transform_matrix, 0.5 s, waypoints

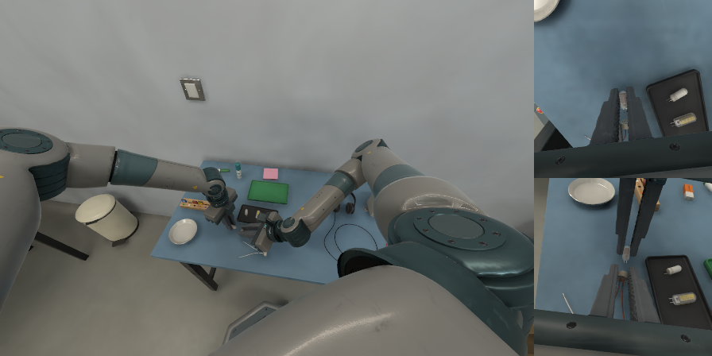R 445 -117 36, 62 44 -65, 58 -82 0, 16. L 495 -85 32, -7 -6 -100, 58 -82 1, 11. Camera 124 -41 696, 58 -33 -74, -50 -87 0
right matrix: 0.533 0.579 0.617 0.445 0.381 -0.815 0.436 -0.117 0.756 0.003 -0.655 0.036; gripper: 0.016
left matrix: 0.815 0.576 -0.071 0.495 0.573 -0.818 -0.056 -0.085 -0.090 0.005 -0.996 0.032; gripper: 0.011

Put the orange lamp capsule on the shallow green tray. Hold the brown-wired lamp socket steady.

right matrix: 0.532 0.579 0.617 0.446 0.381 -0.815 0.436 -0.118 0.756 0.003 -0.655 0.036; gripper: 0.008
left matrix: 0.888 0.458 -0.039 0.517 0.457 -0.889 -0.026 -0.101 -0.046 0.005 -0.999 0.054; gripper: 0.006
